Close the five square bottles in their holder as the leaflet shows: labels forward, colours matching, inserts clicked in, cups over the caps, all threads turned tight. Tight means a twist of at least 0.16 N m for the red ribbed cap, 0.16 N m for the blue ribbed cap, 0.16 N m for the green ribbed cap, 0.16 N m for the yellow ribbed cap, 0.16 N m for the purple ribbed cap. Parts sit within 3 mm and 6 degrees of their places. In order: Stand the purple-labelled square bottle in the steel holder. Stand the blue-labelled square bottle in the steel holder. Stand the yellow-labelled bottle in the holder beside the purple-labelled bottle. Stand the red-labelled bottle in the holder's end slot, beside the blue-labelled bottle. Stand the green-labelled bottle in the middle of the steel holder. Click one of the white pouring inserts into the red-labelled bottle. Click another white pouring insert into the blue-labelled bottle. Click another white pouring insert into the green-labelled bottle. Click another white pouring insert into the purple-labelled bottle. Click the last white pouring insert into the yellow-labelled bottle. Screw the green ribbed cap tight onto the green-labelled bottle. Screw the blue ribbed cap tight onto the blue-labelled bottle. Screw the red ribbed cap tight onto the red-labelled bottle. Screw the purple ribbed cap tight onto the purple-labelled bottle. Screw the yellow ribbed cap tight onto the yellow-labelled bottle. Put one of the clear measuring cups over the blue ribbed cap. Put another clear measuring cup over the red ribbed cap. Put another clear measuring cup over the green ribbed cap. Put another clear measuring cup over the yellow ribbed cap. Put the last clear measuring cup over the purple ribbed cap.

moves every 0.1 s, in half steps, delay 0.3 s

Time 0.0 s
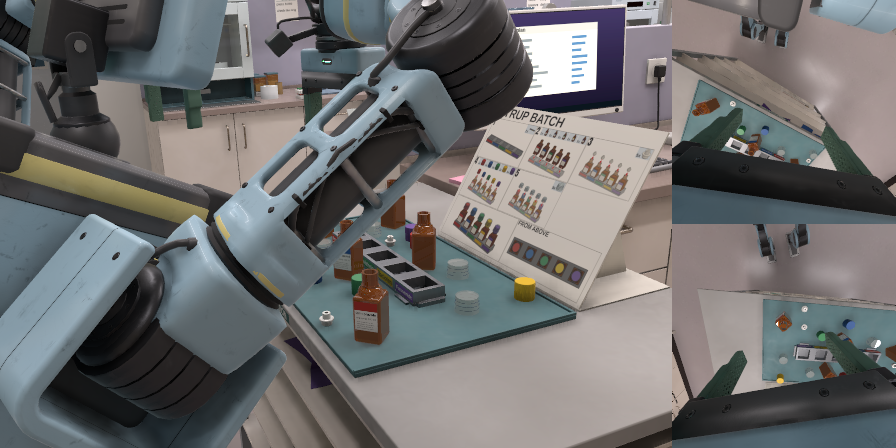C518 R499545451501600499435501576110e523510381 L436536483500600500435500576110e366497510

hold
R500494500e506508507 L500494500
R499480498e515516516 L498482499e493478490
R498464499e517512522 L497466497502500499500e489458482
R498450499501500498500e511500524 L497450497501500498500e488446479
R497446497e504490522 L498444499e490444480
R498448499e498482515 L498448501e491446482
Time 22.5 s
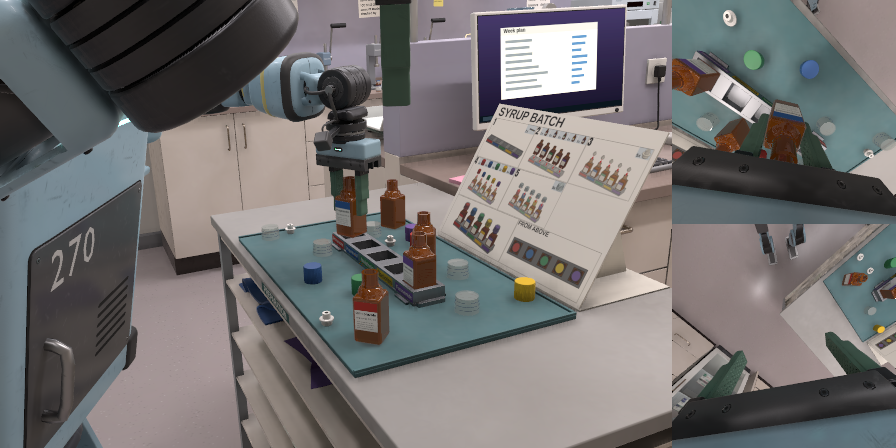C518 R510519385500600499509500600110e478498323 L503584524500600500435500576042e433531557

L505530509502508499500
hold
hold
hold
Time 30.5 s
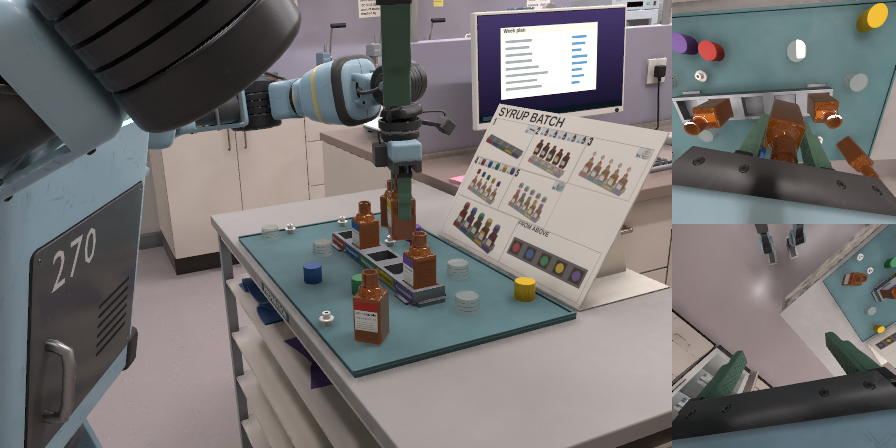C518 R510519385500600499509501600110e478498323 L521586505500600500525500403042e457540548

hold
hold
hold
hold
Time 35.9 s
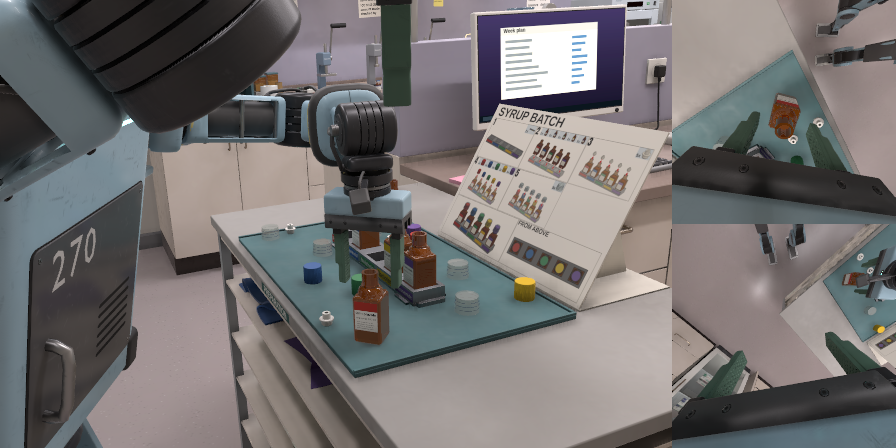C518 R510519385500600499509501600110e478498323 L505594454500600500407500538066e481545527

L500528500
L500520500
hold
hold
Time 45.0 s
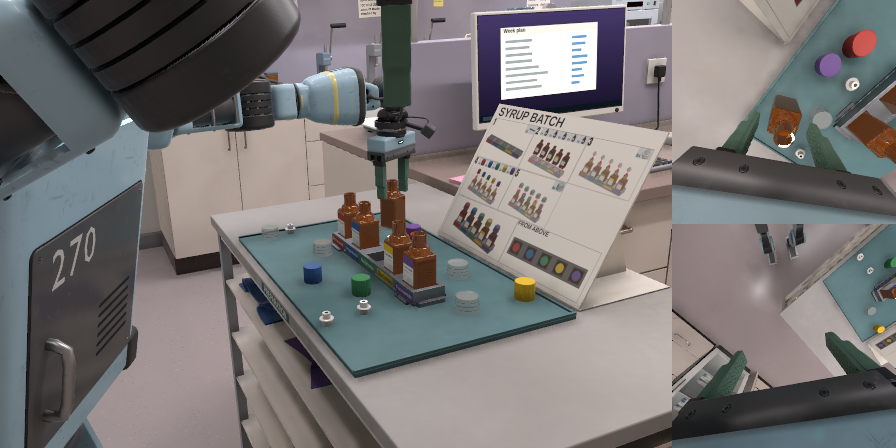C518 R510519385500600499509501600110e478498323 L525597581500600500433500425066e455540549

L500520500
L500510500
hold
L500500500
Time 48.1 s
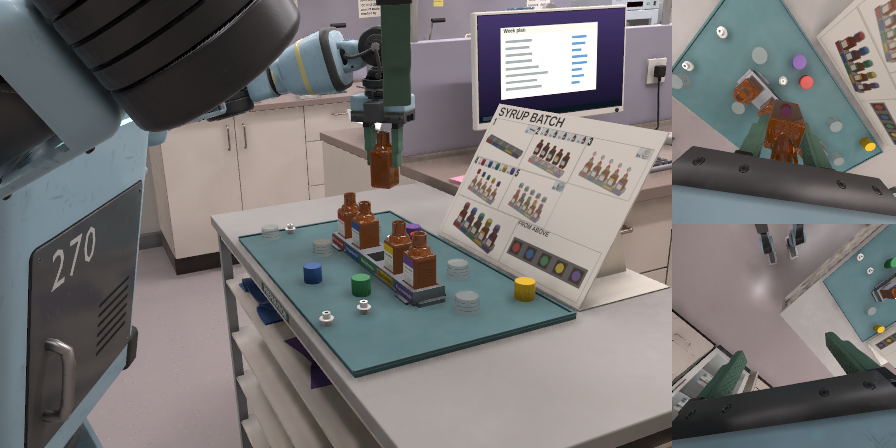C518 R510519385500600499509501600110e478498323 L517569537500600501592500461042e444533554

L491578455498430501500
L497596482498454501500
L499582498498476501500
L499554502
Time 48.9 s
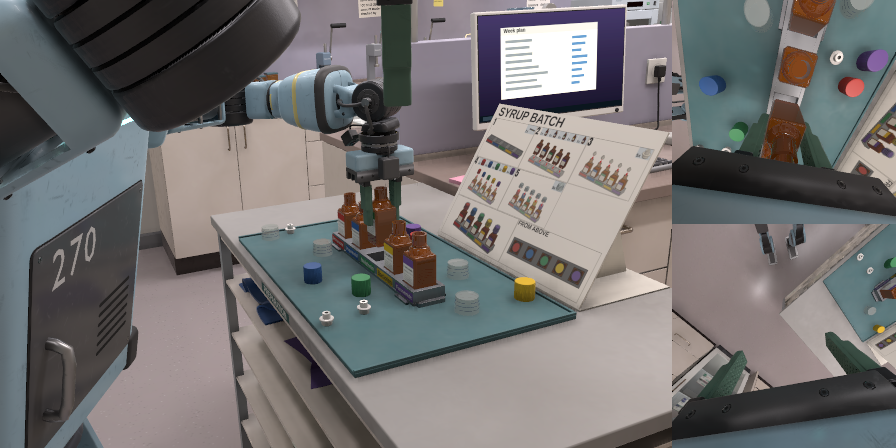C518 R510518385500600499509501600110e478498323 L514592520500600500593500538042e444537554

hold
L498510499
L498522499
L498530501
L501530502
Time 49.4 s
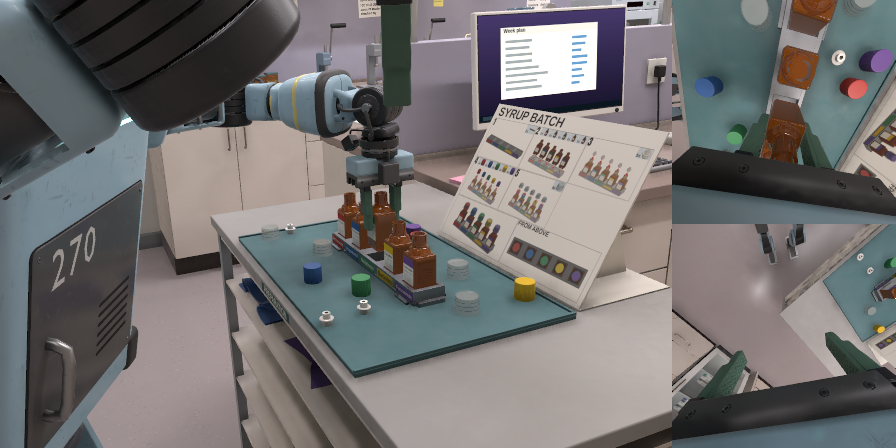C518 R510519385500600499509501600110e478498323 L514594520500600500593500538042e444537554

L500528500
L500522500
L500512500
hold
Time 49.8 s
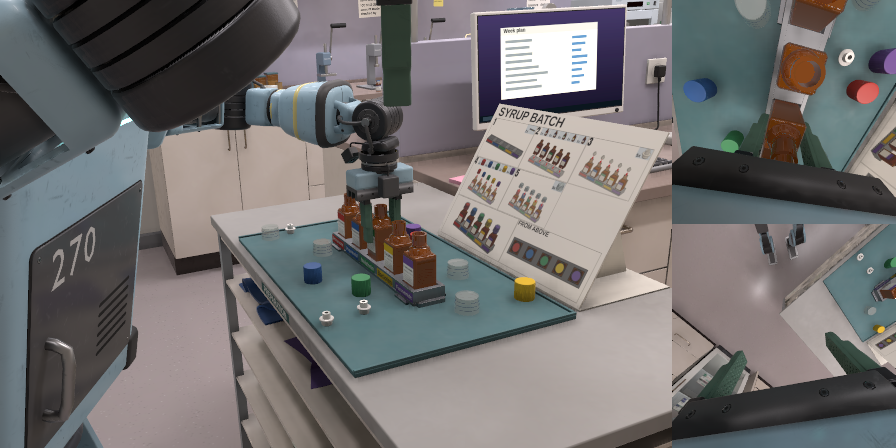C518 R510519385500600499509501600110e478498323 L514600520500600500593500538042e444539553

hold
hold
L500500500
hold
hold
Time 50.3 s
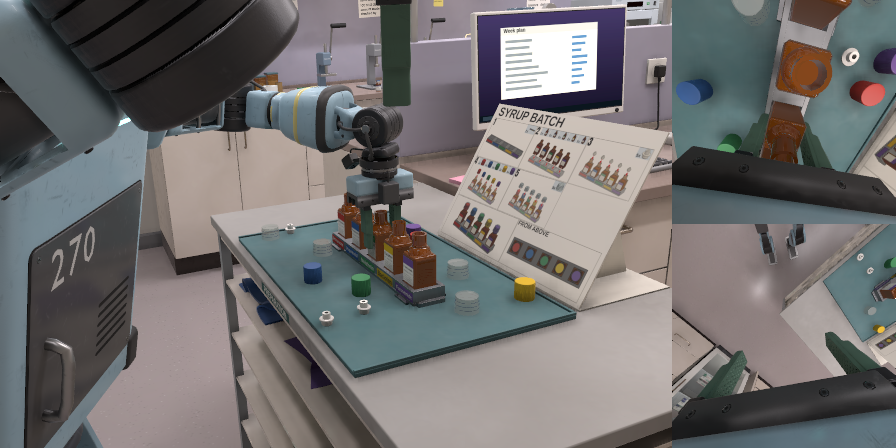C518 R510519385500600499509501600110e478498323 L514602520500600500593500538042e444539553

hold
L500498500
hold
hold
hold
L500500500500500500510
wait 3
L500498500
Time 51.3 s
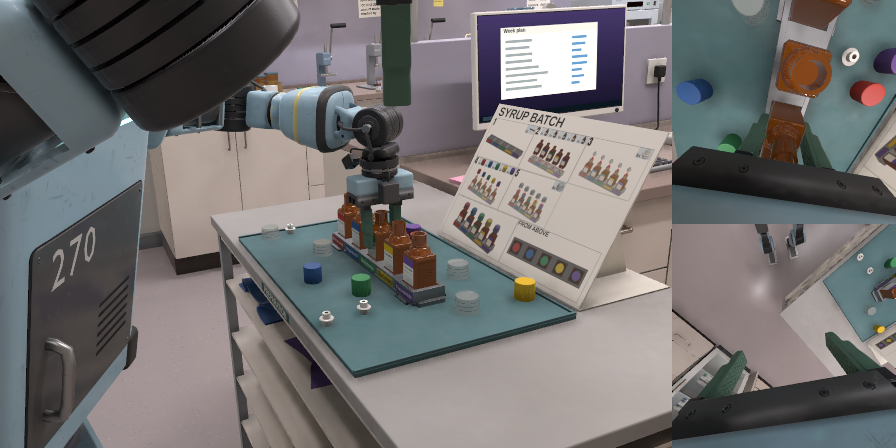C518 R510518385500600499509501600110e478498323 L514601520500600500593500538051e444539553

L500486500
L500466500
L500434500
L493410506500504500500
L477408527500512500500
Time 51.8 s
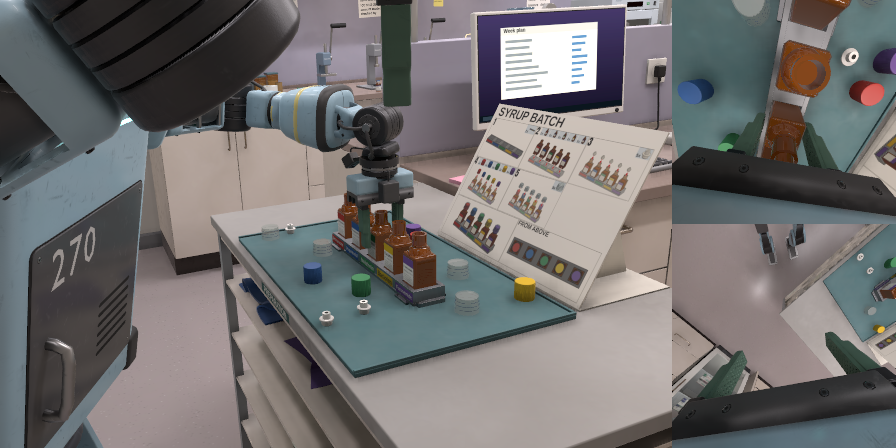C518 R510519385500600499509501600110e478498323 L514599520500600500593500538052e444538553

L459422551500520500474
L442452573500530500500
L431478586500538500500
L426494592500542500500
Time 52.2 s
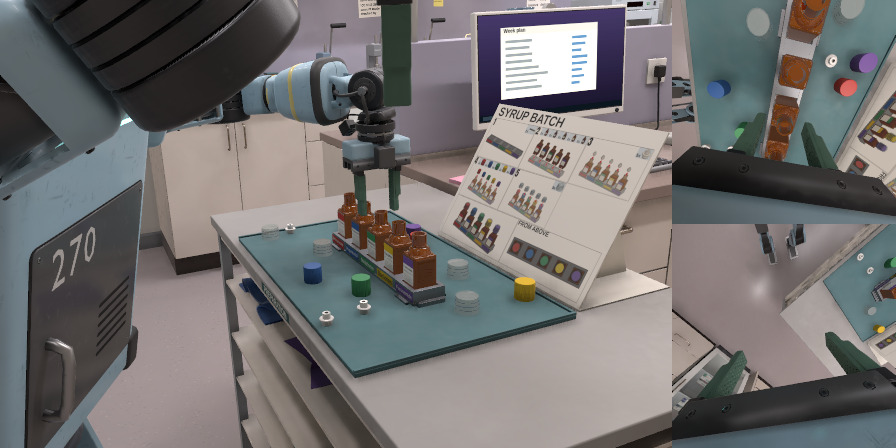C518 R510519385500600500509500600110e478498323 L511582524500600500595500532052e438533556

L426498592502542499500
L426500592502542499500e414470498
L426502592501542502500e421474493
L427504594500542500500e428474489
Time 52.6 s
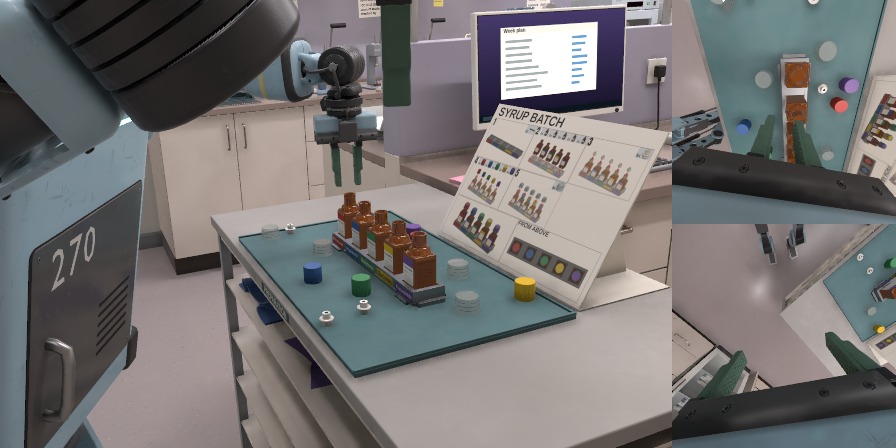C518 R510519385500600500509500600110e478498323 L496577543500600499600500504026e418523558

L428512591502542499500e436478487
L433530586502542499500
L439550576502538501500
L455572554501528502500
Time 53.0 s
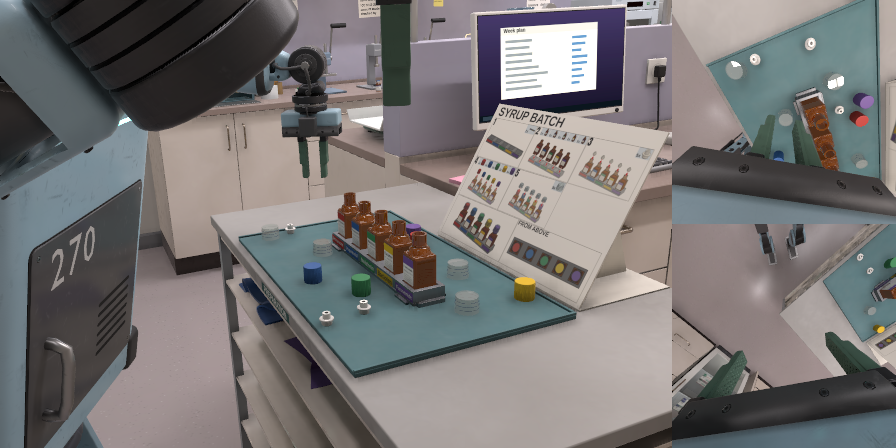C518 R510519385500600500509500600110e478498323 L480578562500600499596500474026e401518556

L474584532500518500500
L490570515
L497544505502502499500e505512503
L500518500
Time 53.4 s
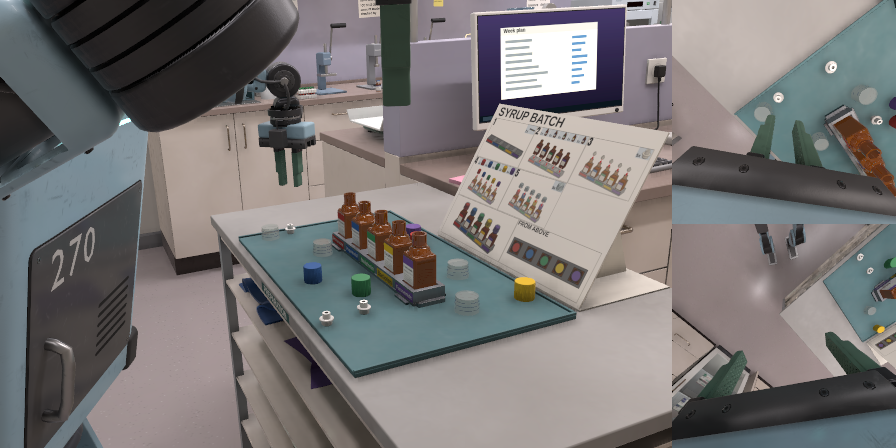C518 R510518385500600500509500600110e478498323 L469590576500600499587500451026e397517555

L501504498
hold
hold
L500500500
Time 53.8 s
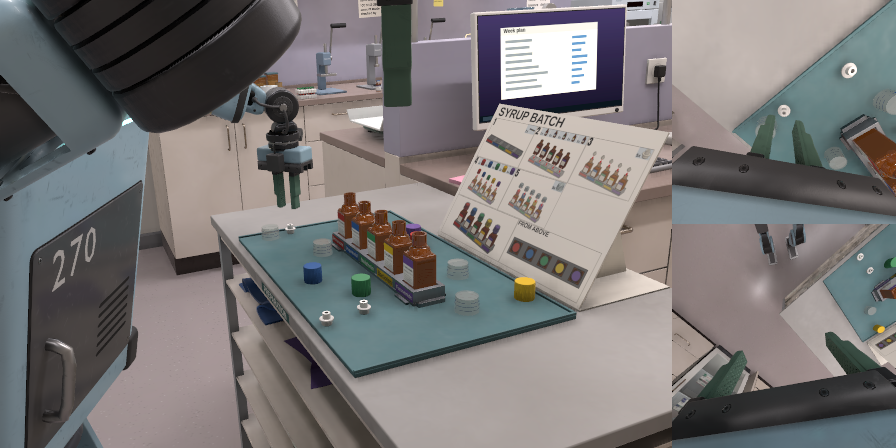C518 R510519385500600499509501600110e478498323 L468598577500600500586500449026e398519555

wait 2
L500514500
L500530500
L500544500
L500548500
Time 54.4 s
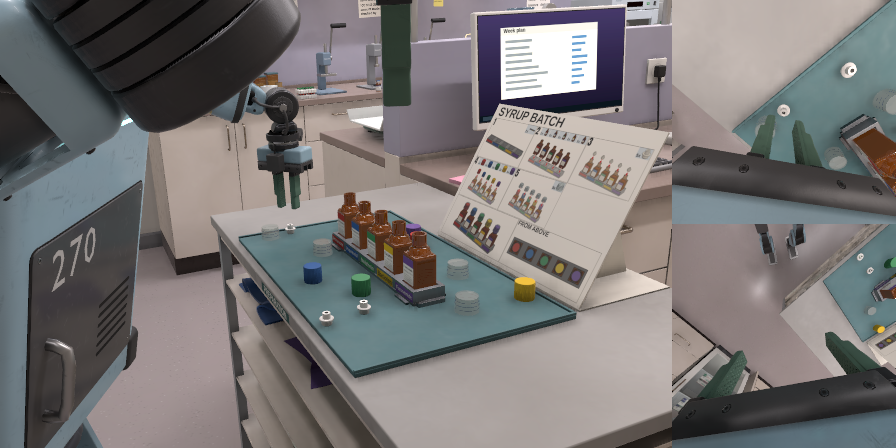C518 R510519385500600499509501600110e478498323 L468599577500600500586500449026e398519555

L500538500
L500522500
L500510500
hold
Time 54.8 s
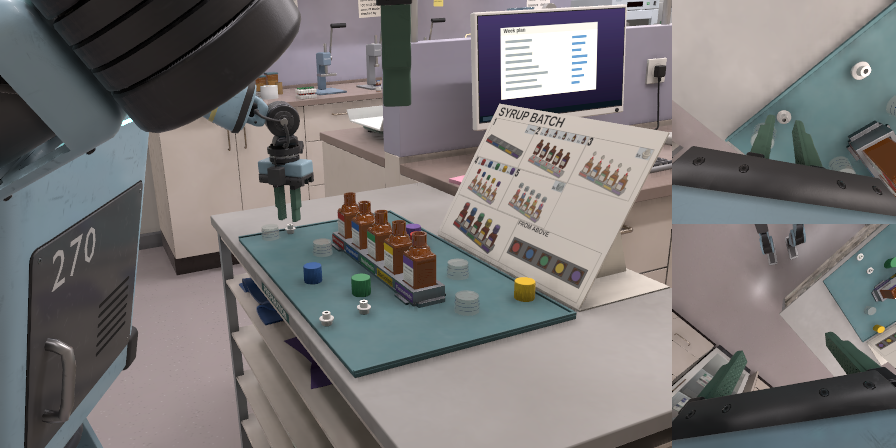C518 R510519385500600499509501600110e478498323 L468608577500600500586500449026e401520556

hold
L500500500500500500474
hold
hold
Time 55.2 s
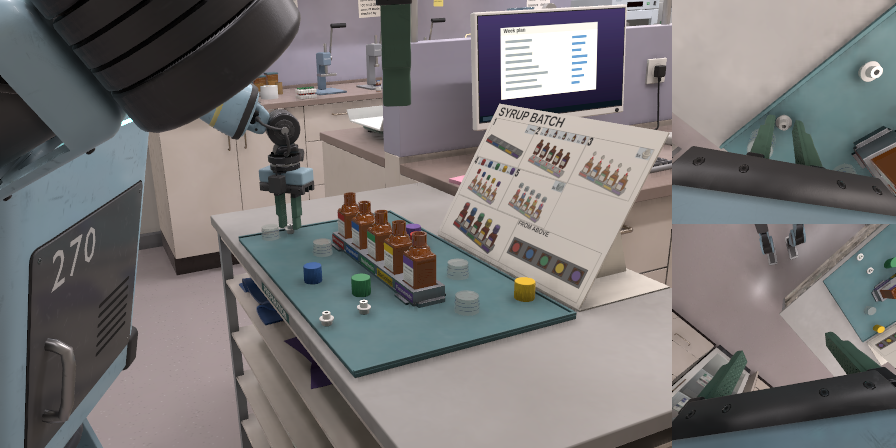C518 R510519385500600499509501600110e478498323 L468610577500600500586500449026e402520556

hold
hold
hold
L500482500
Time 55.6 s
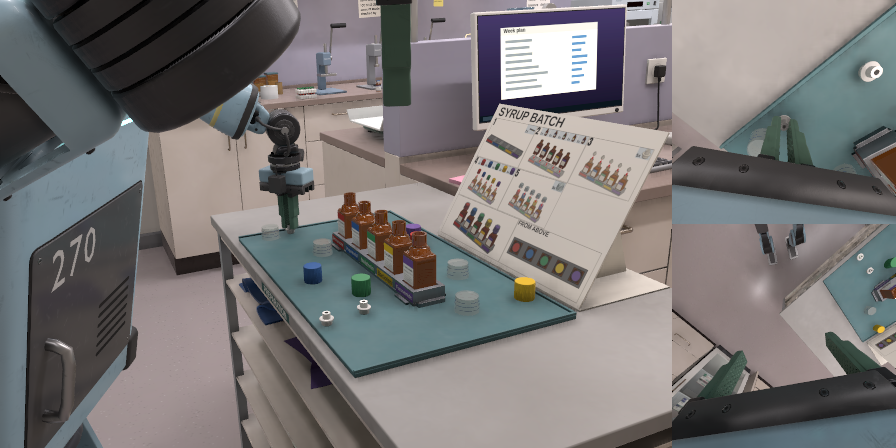C518 R510519385500600499509501600110e478498323 L468610577500600500586500449011e402520556

L500458500
L501426498e476492495
L507398496e475490493
L514382492e484488494
L522382481e499490498
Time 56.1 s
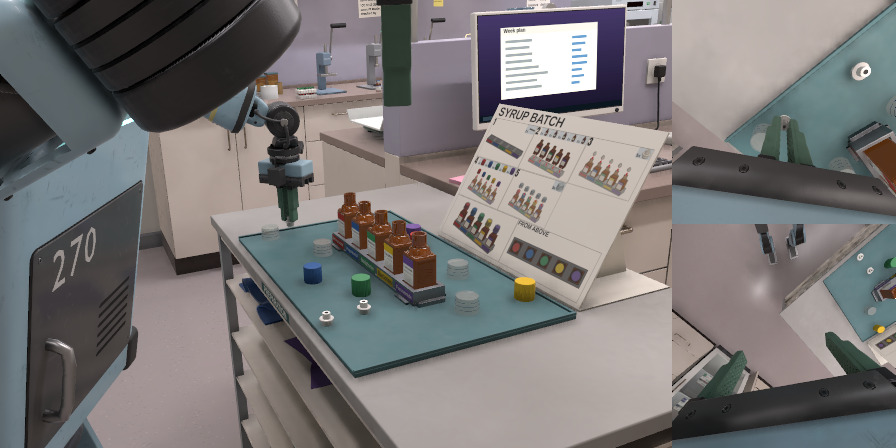C518 R510519385500600499509501600110e478498323 L468601577500600500586500449011e399519555

L539386470e518496503
L556402457e543504511
L577434443e569518516
L594466429
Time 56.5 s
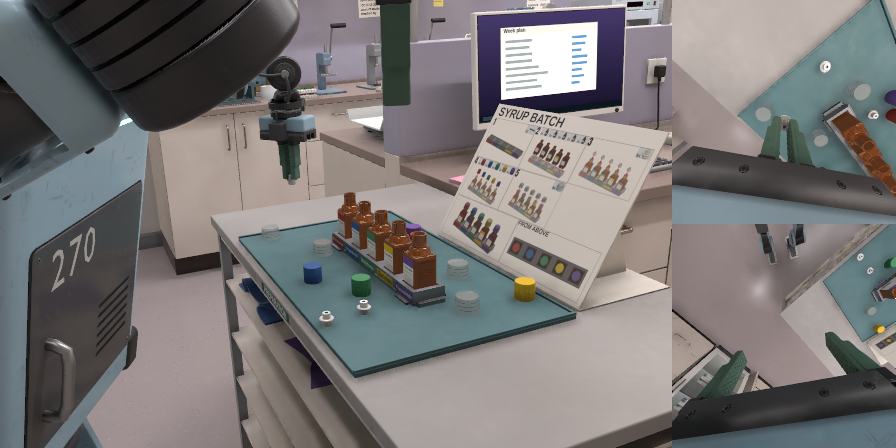C518 R510518385500600499509501600110e478498323 L473576573501600500586500449011e398517555

L599490426
L592500430
L565510450
L536518473
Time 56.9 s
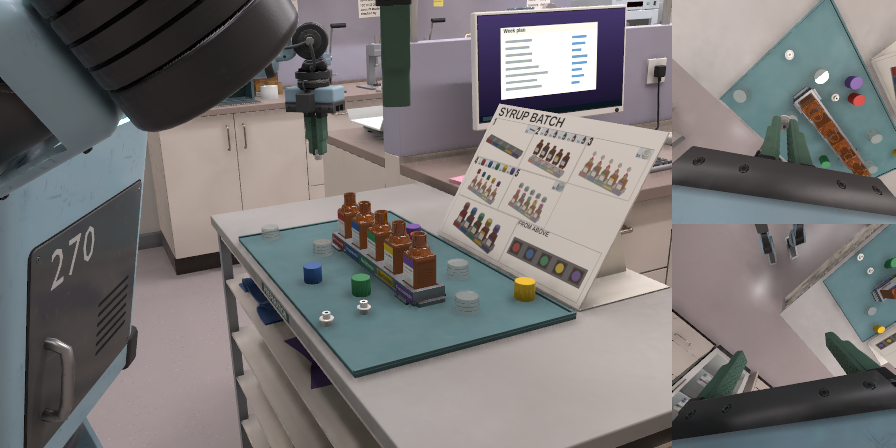C518 R510519385500600499509501600110e478498323 L491566560500600500586500449011e415522558

L514512490
L503506497
hold
hold
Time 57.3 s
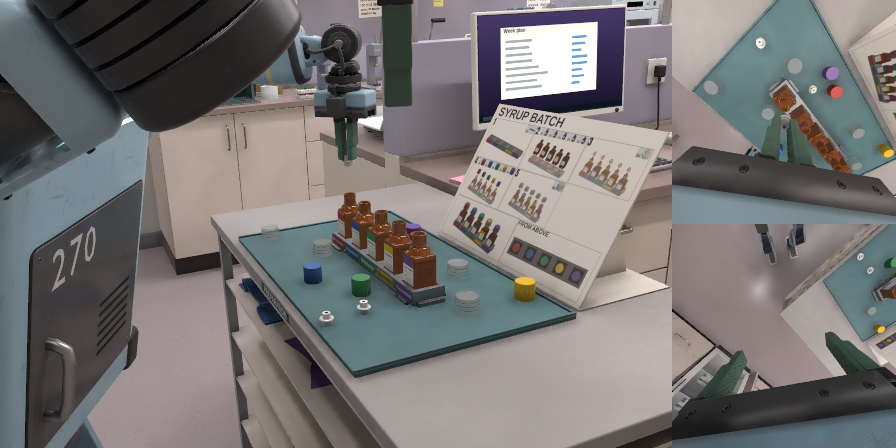C518 R510519385500600499509501600110e478498323 L501569553500600500586500449011e425526558

hold
L498518501
L498538501
L498556501
L500560500
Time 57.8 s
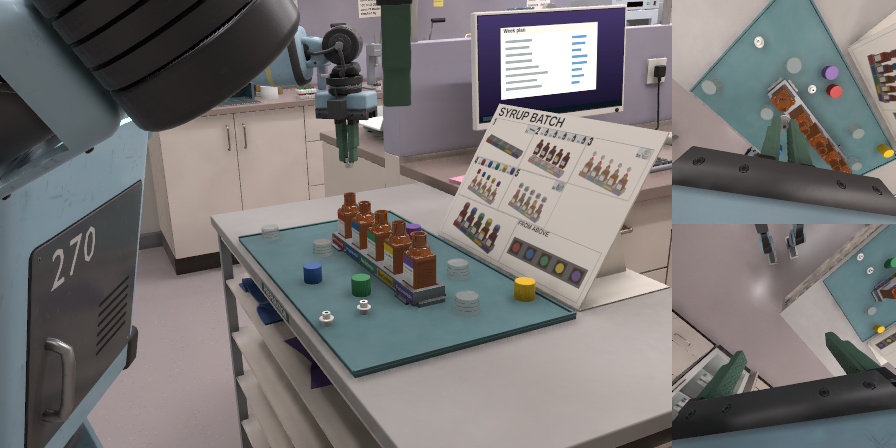C518 R510519385500600499509501600110e478498323 L501569553500600500586500449011e424526558

L500552500
L500536500
L500526500
L498524501
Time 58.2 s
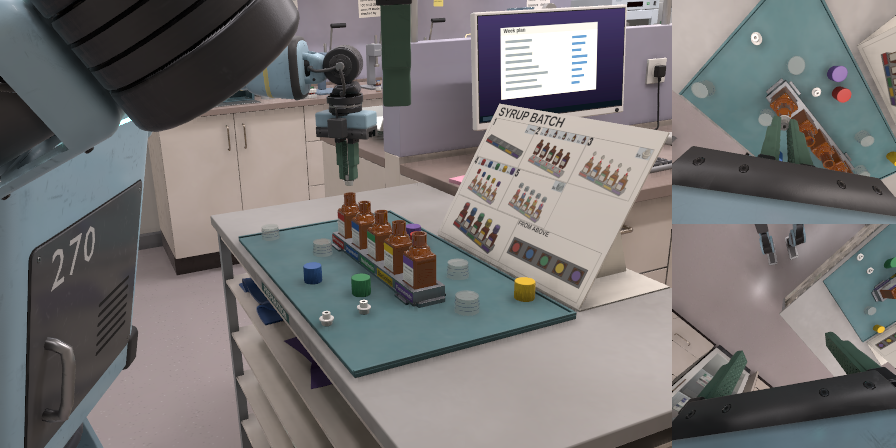C518 R510519385500600499509501600110e478498323 L501581553500600500586500449011e424526558

hold
hold
L501516502
hold
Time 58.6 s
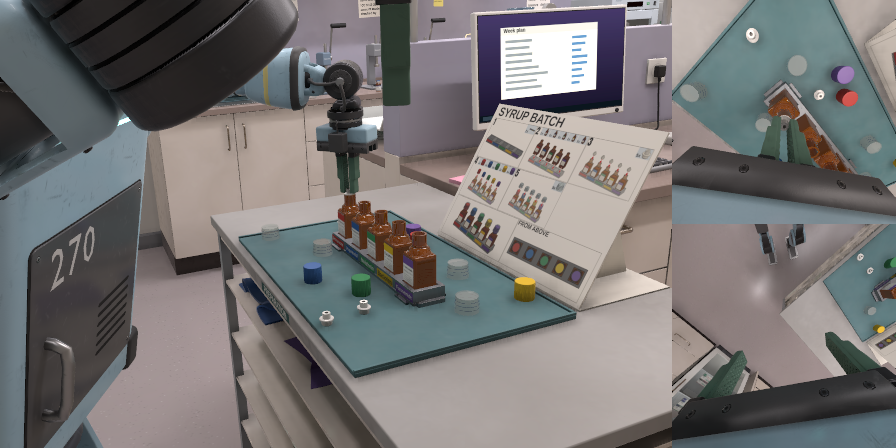C518 R510518384500600500509500600110e478497323 L501585553501600500586499449011e423526558

hold
L498508501
L498502501499500502514
L501500502
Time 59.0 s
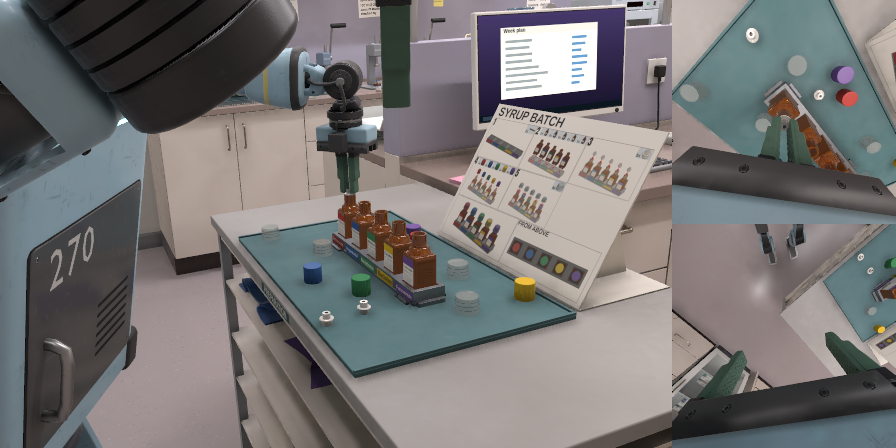C518 R510519384500600500509500600110e478498323 L501585553501600500586500449011e424526558

L501498502500500500500
hold
L499496498
L501488502
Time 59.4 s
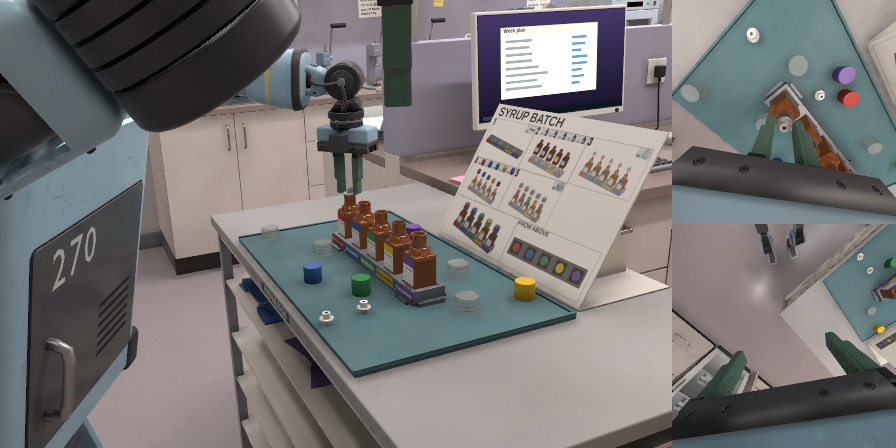C518 R510518385500600499509501600110e478498323 L501585553500600500586500449025e424526558

L499474511
L496466538
L493466569
L489480593
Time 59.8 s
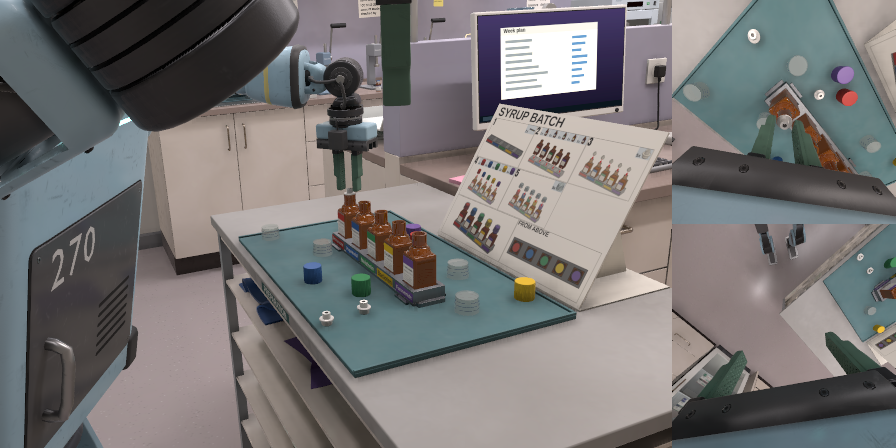C518 R510518385500600499509501600110e478497323 L501582554500600500586500449025e423525558

L487500606
L487530601
L490556588
L494578558
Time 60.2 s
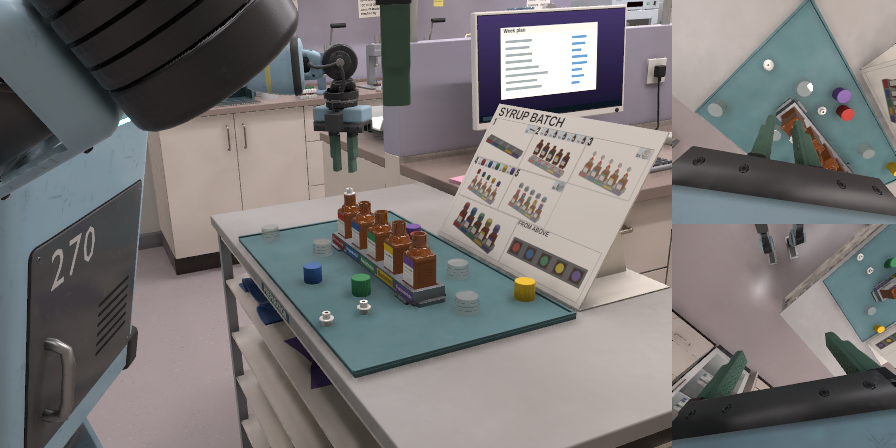C518 R510518385500600499509500600110e478498323 L499578572500600499586500449025e423525558

L497586532
L499570513
L499544504
L500520500
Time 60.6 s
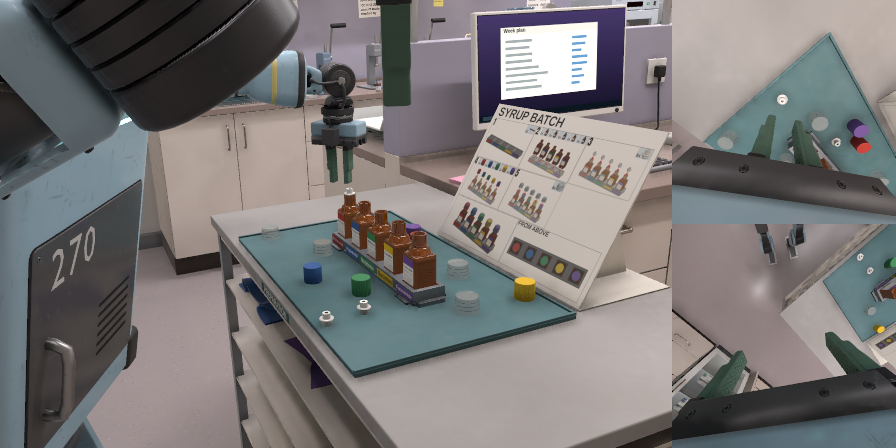C518 R510519385500600499509500600110e478498323 L497592585500600499586500449025e426527558

hold
hold
hold
hold
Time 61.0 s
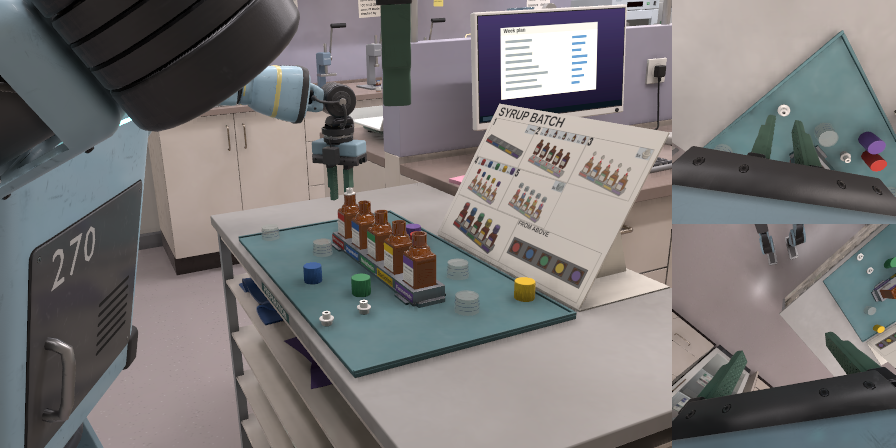C518 R510518385500600499509501600110e478497323 L497598586500600500586500449025e427528558

L500516500
L500532500
L500544500
L500548500
L499540498
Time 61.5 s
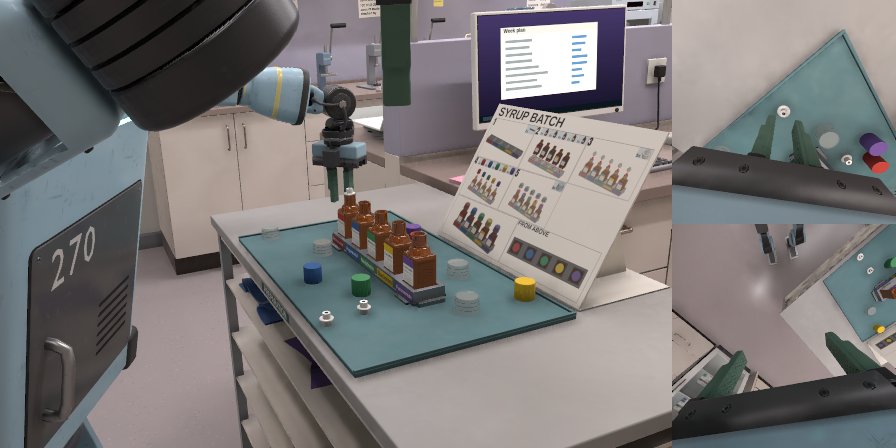C518 R510519385500600499509501600110e478498323 L497602586500600500586500449025e427529558

L500524500
hold
L500502500
hold
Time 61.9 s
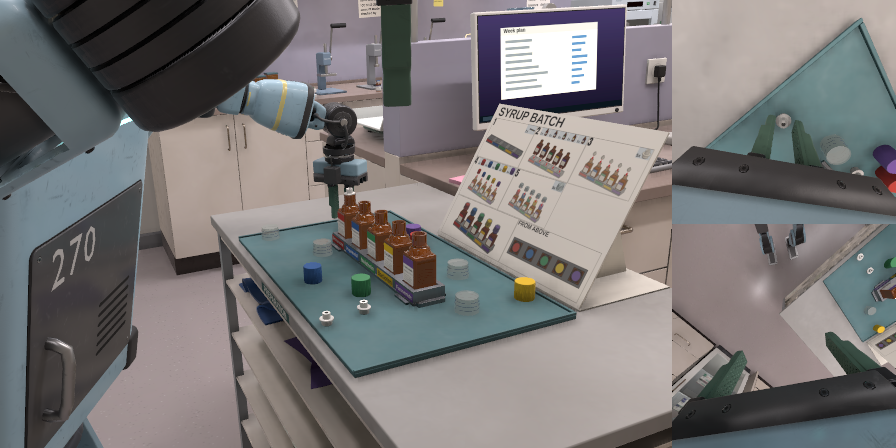C518 R510519385500600499509501600110e478498323 L497610586500600500586500449025e429531557

L500500500502500499476
hold
L500500500500500500500
hold
hold
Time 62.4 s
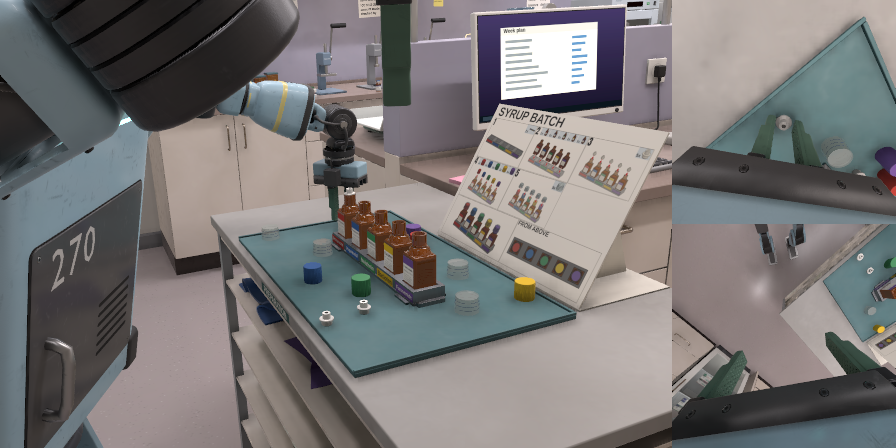C518 R510519385500600499509501600110e478498323 L497610585500600500586500449025e429531557

hold
hold
hold
hold
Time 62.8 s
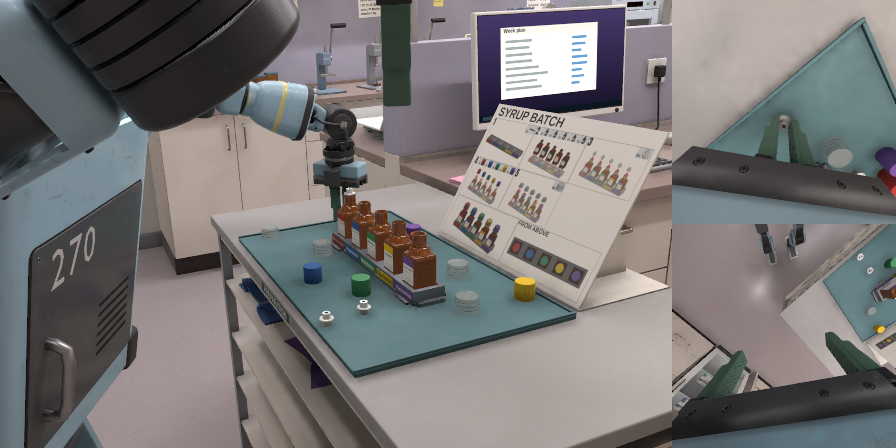C518 R510519385500600499509501600110e478498323 L497610586500600500586500449011e429531557

hold
L500484500
L500464500
L499432498
L502406491
L503390482e480486502
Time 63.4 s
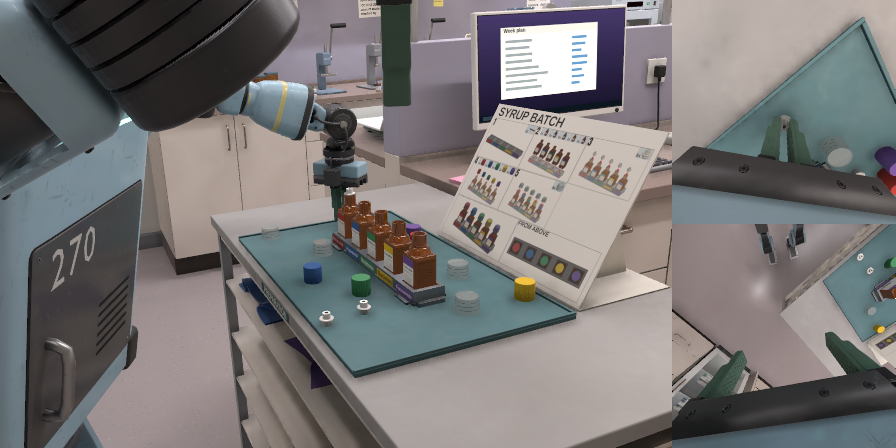C518 R510519385500600499509501600110e478498323 L497608586500600500586500449011e428530558

L505388474e488496501
L509392458
L513402438
L518426416
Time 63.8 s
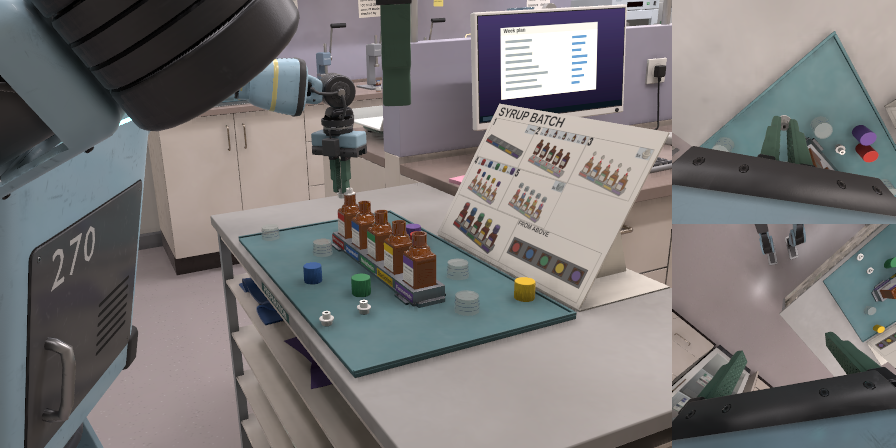C518 R510519385500600499509501600110e478498323 L497587583500600500586500449011e424526558

L523452398498500501500
L526476387
L527492382
L523500385
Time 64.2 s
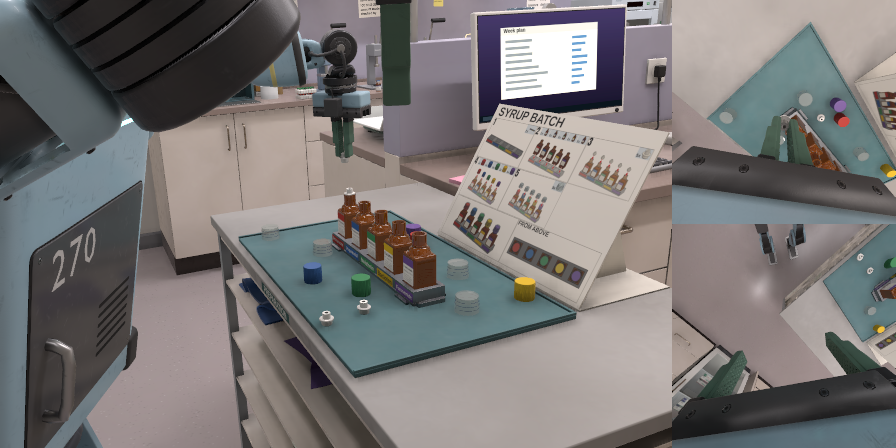C518 R510518385500600499509501600110e478498323 L500568569500600501586500450011e425526558

L522504396
L516512427
L510518462
L502514487498500501500
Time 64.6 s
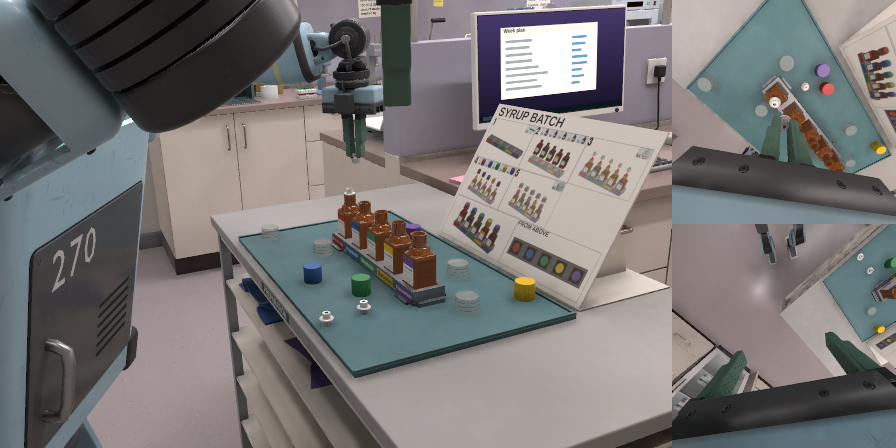C518 R510519385500600499509501600110e478498323 L506566544500600501586500450011e432529557

hold
L500500500
hold
hold
